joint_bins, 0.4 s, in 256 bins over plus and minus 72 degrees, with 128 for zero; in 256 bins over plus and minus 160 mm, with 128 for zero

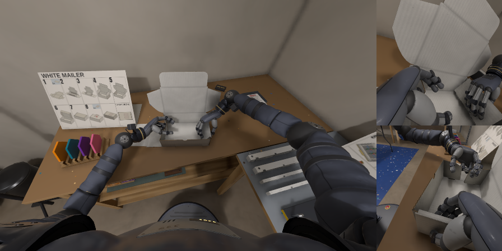R joints 64 28 -77 64 119 -82 -53, 489 -92 41, -50 3 -86, 0 100 4, 29, tips 15 29 123, 21 70 125, 4 74 125, -12 78 122, -27 77 109. L joints 5 29 -16 103 86 -36 15, 514 92 75, 3 -94 -35, -99 1 -10, 46, tips 16 -16 125, 24 -77 125, 7 -77 125, -10 -41 65, -21 -39 58. Torso joints 701. Base. Head 1 52. Camera 125 1 586, 62 1 -79, 1 -100 0

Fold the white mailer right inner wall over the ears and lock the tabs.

128 128 128 128 128 128 128 27 128 132 128 128 124 127 129 126 128 128 126 127 129 127 128 128 128 128 128 128 128 128 122 128 128 128 128 128 128 128 128 128 128 128 127 128 128 128 128 128 128 128 128 128
